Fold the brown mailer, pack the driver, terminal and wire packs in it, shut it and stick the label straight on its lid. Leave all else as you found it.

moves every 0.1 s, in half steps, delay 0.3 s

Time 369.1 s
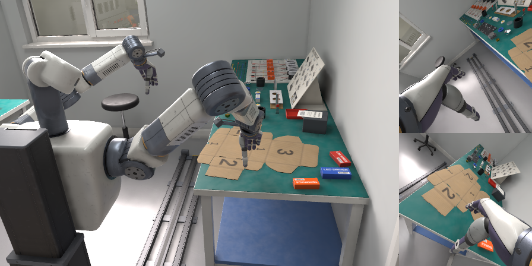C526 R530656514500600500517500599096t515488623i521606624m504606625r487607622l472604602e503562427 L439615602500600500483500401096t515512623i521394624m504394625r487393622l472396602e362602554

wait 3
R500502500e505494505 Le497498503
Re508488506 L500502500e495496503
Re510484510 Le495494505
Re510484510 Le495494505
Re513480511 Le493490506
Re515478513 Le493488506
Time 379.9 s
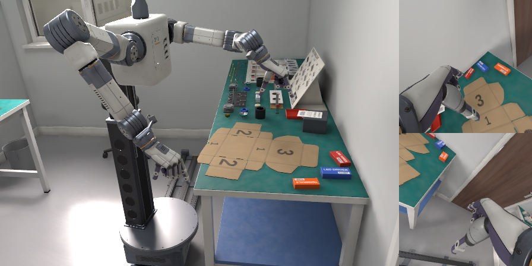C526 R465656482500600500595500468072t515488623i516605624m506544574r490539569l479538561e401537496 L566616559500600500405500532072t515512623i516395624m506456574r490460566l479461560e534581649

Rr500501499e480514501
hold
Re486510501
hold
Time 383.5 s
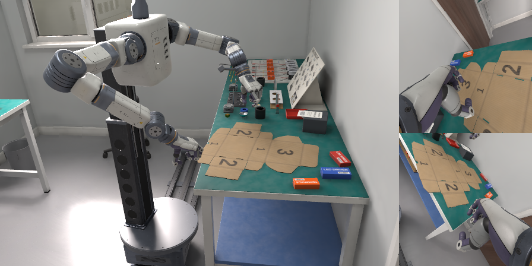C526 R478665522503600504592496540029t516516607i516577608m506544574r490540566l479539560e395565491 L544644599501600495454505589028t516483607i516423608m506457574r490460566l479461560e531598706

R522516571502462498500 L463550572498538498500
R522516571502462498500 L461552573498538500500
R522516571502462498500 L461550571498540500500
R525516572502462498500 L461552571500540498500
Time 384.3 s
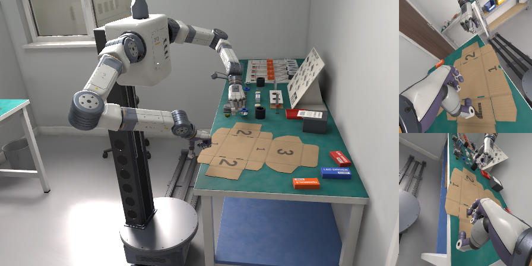C526 R488671550504600507558492581029t516516607i516577608m506544574r490540566l479539560e404598494 L529664627499600492507508599029t516483607i516423608m506456574r490460566l479461560e518594731

R512538532502484500500 L482554531500520498500
R506546517502492500500 L490554519500512500500
R502548508500496500500 L494552508
R500544502 L498546502
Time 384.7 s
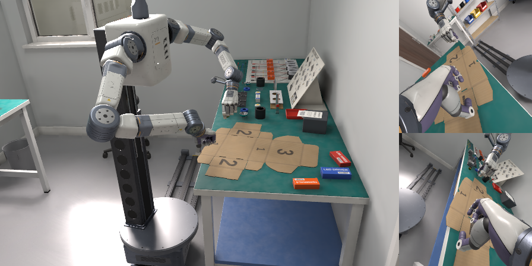C526 R492676562503600507538492592029t516516607i516577608m506544574r490540566l479539560e413612499 L522674639497600492529509595029t516483607i516423608m506456574r490460566l479461560e513595737

R500536500 L500534500
R500526500 L502524500
R500514500 L500514500
hold
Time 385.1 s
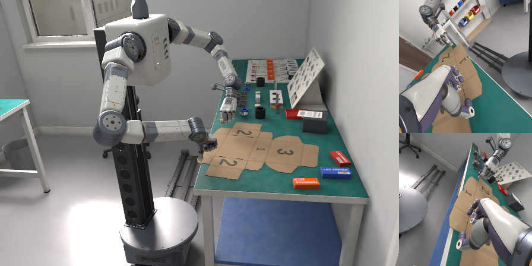C526 R492685565503600508534492594029t516516607i516577608m506544574r490540566l479539560e416617502 L521685642497600492534509593029t516483607i516423608m506456574r490460566l479461560e512600735

hold
R500504500 L500504498
R500510502 L499510494
R502516508 L498516490e508506488
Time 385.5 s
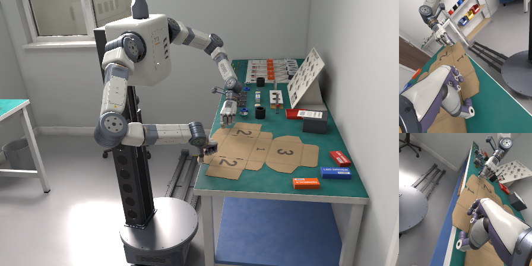C526 R492688565503600508534492594029t516516607i516577608m506544574r490540566l479539560e416619503 L521688642497600492534509593029t516483607i516423608m506456574r490460566l479461560e512601734

R505518511 L496518491
R505514511 L495514489
R505506511 L495506489
R503494512 L497494488
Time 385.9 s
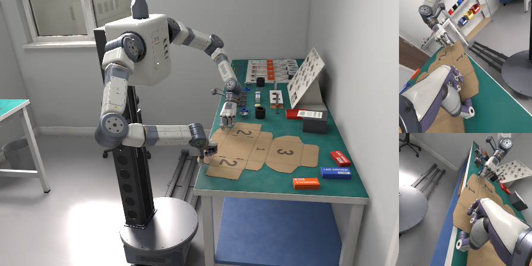C526 R493690566503600508534492594029t516516607i516577608m506544574r490540566l479539560e416620504 L520690641497600492534509594029t516483607i516423608m506456574r490460566l479461560e512602733

R502484510 L498484490
R503472512 L495472489
R506462515t499502499 L494462485
R508452525502500500500t499503498 L490452474
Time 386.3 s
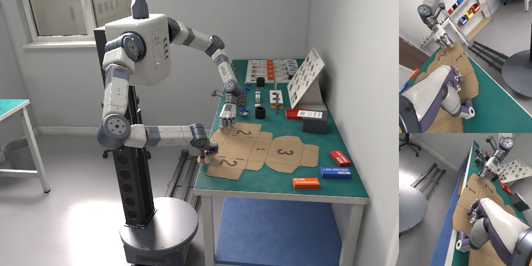C526 R493691568503600508534492594030t517515608i516577608m506544574r490540566l479539560e418621505 L520691639497600492534509594030t516485607i516423608m506456574r490460566l479461560e513603731

R512448536504500499500t499504498 L486448464498500500500t499496498
R515450548509500496500t498506497 L481452455491500504500
R519460555517500494500 L480460447485502506500t499494498
R520474561523500493500t498506498 L478472439479502509500t499494498e508516482
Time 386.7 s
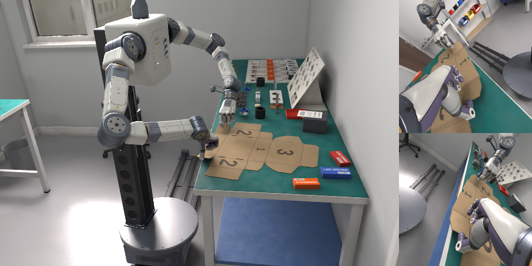C526 R494683570503600507534492594032t517513608i516577608m506544574r490540566l479539560e418620504 L519683636497600492534508594033t517487608i516423608m506456574r490460566l479461560e514601732

R525486562525500494500 L477486437476502510500e505526478
R524498560525500492500 L480498439474500512500e501534477
R524504558525500492500t500499500 L480504441476500510500t500501500e495544477
R518512551529498491500t500498500 L482512447472500511500t500503501e481558480
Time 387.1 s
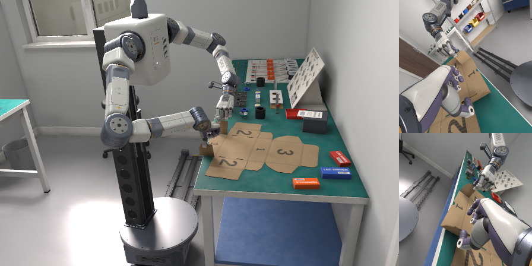C526 R498674580507598517534481592025t515520605i516577608m506544574r490540566l479539560e421621505 L515674626494598483534518592026t515481606i516423608m506456574r490460566l479461560e516600730

R514520542534498488500t500497501 L482520457468500512500t500503501
R508532527534500488500 L490532474466500512500
R505542513532502488500t500497501 L495542487466500512500t501502501
R501542506526502490500t501498500i500501500 L497542497471498509500t501502501
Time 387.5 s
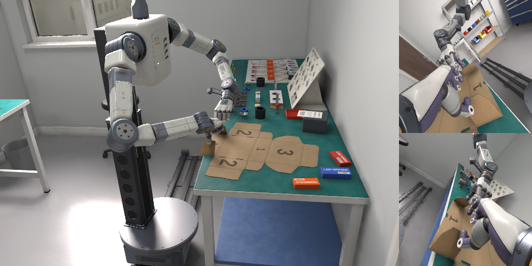C526 R502675592512593535532463587026t515520605i516577608m506544574r490540566l479539560e423628511 L511675615487593465532537587026t515481606i516423608m506456574r490460566l479461560e515608726

R500538500519500492500t501498500 L498536502481498506500
R500524498509500496500 L500524502490500502500t500502500
R499510496 L502512502
R499498496498500500500 L503498503502500500500
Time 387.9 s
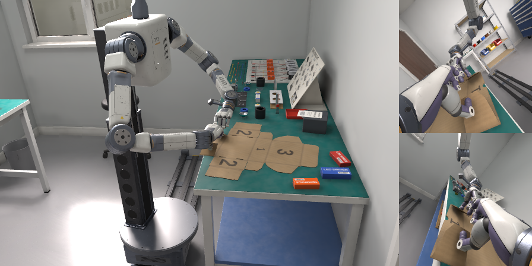C526 R503682595520583553529444577028t515517606i516577607m506544574r490540566l479539560e418636519 L509682612481582447528557577028t516483607i516423607m506456574r490460566l479461560e504623724

R498486492495500503500 L504486507506500499500
R496466484485500506500 L506466515515500494500
R493450477475500508500 L507450523525500492500e547428528
R489444470470500511500t500499500 L511444528532500488500e559408525
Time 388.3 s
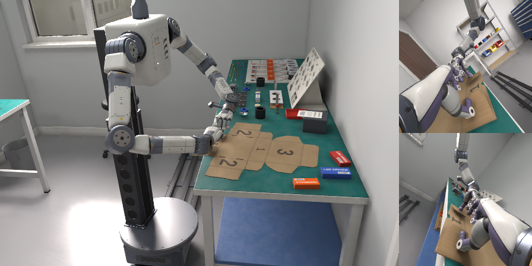C526 R503684594520582554528442577029t516517607i516577607m506544574r490540566l479539560e417638522 L510684612480581445528558577029t516484607i516423608m506456574r490460566l479461560e501626724

R488448466466500514500t499500500 L513450532534500488500t500499500e556406520
R492456457464500512500t500501500 L521456538534500488500
R500466447466500512500t500501500 L535464543534500488500
R524484435474500510500 L560484538529500491500
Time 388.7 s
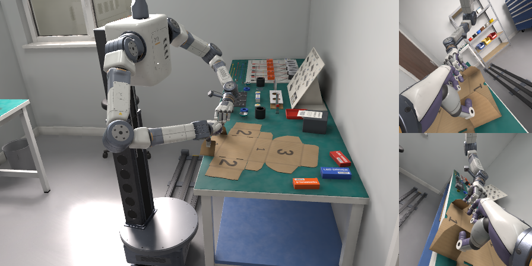C526 R501675589515591539531458585029t516516607i516577607m506544574r490540566l479539560e419630512 L512675617486591461531542585030t516484607i516423608m506456574r490460566l479461560e509613728

R551502427481500508500 L586502525521500495500
R572518422485500506500 L604518515516500496500
R581526424489500505500 L611524509511500495500e528504461
R586532429491500504500 L611532501507500496500
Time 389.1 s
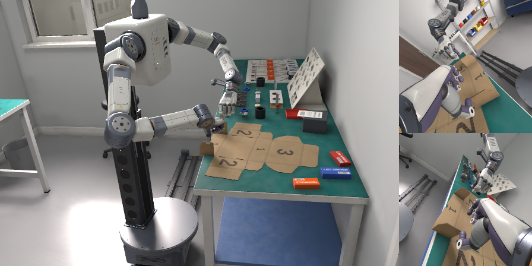C526 R503670577508598519534479592029t516517607i516577607m506544574r490540566l479539560e423620504 L521670626493598481534520592029t516483607i516423608m506456574r490460566l479461560e516599730

R588534437 L609536493506500499500
R591538440494500501500 L608540489506500499500
R591540440 L608540487505500497500
R586542445494500501500 L600542489e527522420
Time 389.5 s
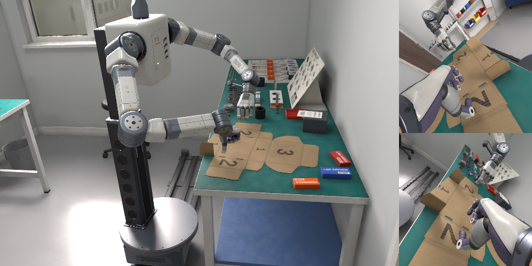C526 R519675562504599512534487593029t516517607i516577607m506544574r490540566l479539560e434620506 L543675627496599488534513593029t516483607i516423608m506456574r490460566l479461560e521600723

R571542453 L586540490503500497500
R545536471 L556536495
R521530485 L526530498
R505516495498500498500 L506518501
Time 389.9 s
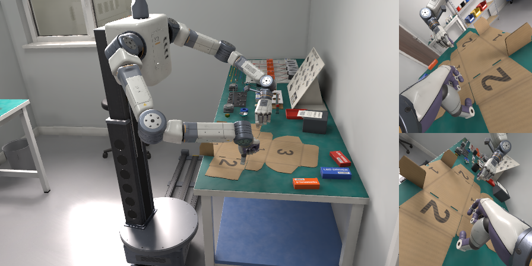C526 R536683550503600510534490593029t516517607i516577607m506544574r490540566l479539560e449622513 L564683625496599490535511593029t516483607i516423608m506456574r490460566l479461560e526606708

R500506498 L500506502
hold
hold
hold
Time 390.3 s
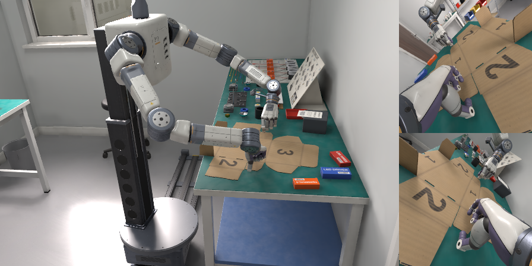C526 R541688547503600509534491594029t516517607i516577607m506544574r490540566l479539560e456623518 L569688624497600491535509593029t516483607i516423608m506456574r490460566l479461560e528609699

R500506500 L499504496
R500512502 L499510494
R501518506 L496518491
R504518509 L495520489
R505512511 L495514487
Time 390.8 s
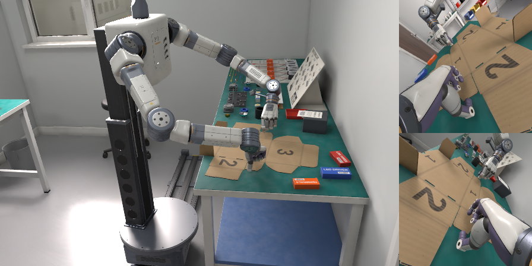C526 R541688547503600508534491594029t516517607i516577607m506544574r490540566l479539560e456623518 L569688624497600491535509593029t516483607i516423608m506456574r490460566l479461560e528609699

R505504511 L497504488
R505494511 L497492488
R503484512 L495482489
R503470514e499488486 L495470487500500500500t500499499
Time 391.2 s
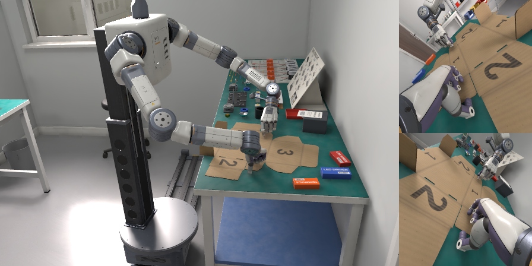C526 R541692548503600508534491594029t516517607i516577607m506544574r490540566l479539560e457624520 L568692622497600491535509593029t516483607i516423608m506456574r490460566l479461560e527611696

R506458519 L494460481
R511450528 L489452472t499497498
R513448540504500499500t499503498 L485448460496500501500t499496498e513474503
R516452550511500495500t499504497 L481452451491500504500
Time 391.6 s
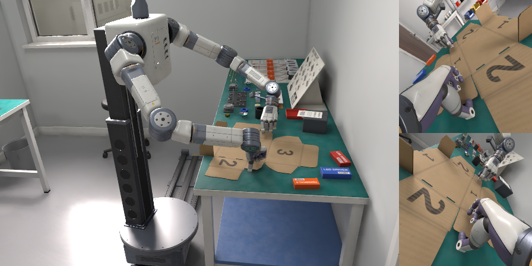C526 R542689550503600508534492594031t516515608i516577607m506544574r490540566l479539560e457623519 L568689621497600492534509594031t517486608i516423608m506456574r490460566l479461560e528610697

R519462557517500494500t499505497 L479462443483502508500t498495498
R522478561523498495500t499504498 L477478437478502509500t499496498
R523490563525498494500 L477490437476502510500
R522500561525500492500 L479500437476500510500
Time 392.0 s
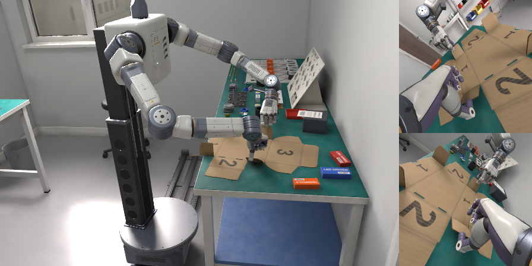C526 R544678555505599510535489593031t516515607i516577607m506544574r490540566l479539560e458621517 L566678615497599490534510594030t516485607i516423608m506456574r490460566l479461560e530605699

R522508559527500492500t500498500 L481508443474500510500t500501500
R519516549530500489500 L482516449470500511500t500502500
R513526538534500488500t500497500 L485524462466500512500t500503501
R507536523534500488500t500497500 L493536477466500512500
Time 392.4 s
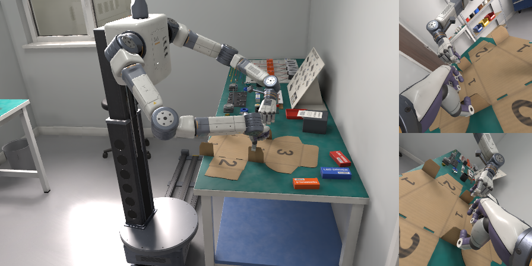C526 R548674568509596525533474591025t516520605i516577607m506544574r490540566l479539560e460624521 L561674603491597475533526591025t516480605i516423608m506456574r490460566l479461560e529609695

R502544510532500488500 L498546490468500512500t500503501
R502540502525500492500t500497500 L499542496476500510500
R500534498515500494500 L500532502485500506500t500502500
R500518498t500498500 L501518504
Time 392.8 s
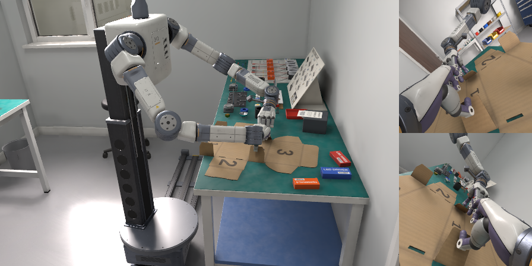C526 R551678576516588545530452583027t516518606i516576607m506544574r490540566l479539560e461631530 L558678594484588455531548582027t516482606i516423607m506456574r490460566l479461560e524619688

R498506498 L501506504
R499490494496500501500 L501492504504500499500e506490517
R497476488491500504500 L504476509510500498500e513480538
R496458481479500507500 L508458519519500494500t501501500e522464559
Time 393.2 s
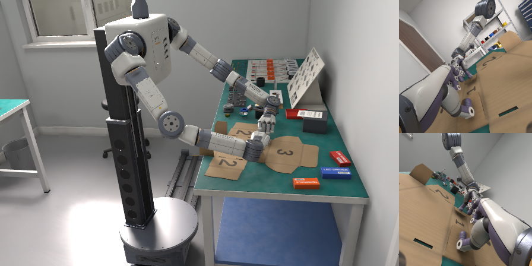C526 R552684577520581555527441576029t516516607i516577607m506544574r490540566l479539560e463633537 L558684594480581445528559576029t516484607i516423608m506456574r490460566l479461560e520624681

R490446476472502511500e479472437 L508446527528500489500
R487442468466502512500 L512442534536500488500t501500500
R483448461464500512500t500501500 L511448540538500487500t500499500
R472460451466500512500 L508460554534500488500
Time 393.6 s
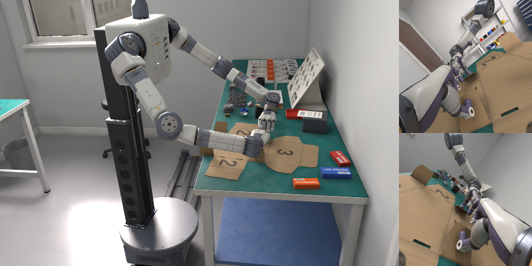C526 R551680574518585550529447580029t516516607i516577607m506544574r490540566l479539560e461632532 L559680596482585450529553580030t516484607i516423608m506456574r490460566l479461560e523621687

R458476444470500511500 L502474569530500489500
R434494437478500509500 L490494591523500493500
R418510437483500508500 L476510602515500494500e482472582
R409524433489500505500 L470524610512500497500
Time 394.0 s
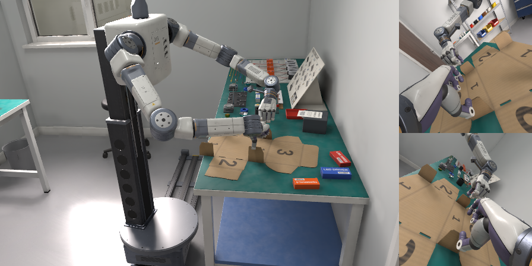C526 R547670566511595528533470590029t516516607i516577607m506544574r490540566l479539560e457624519 L561671605490596472533529590029t516484607i516423608m506456574r490460566l479461560e528608698

R411530434491498504500e420482455 L471530607510500498500
R415540433493498504500 L475542604510500498500
R417550435493500504500 L478550601508500498500
R425556441495500503500 L480554593506502499500
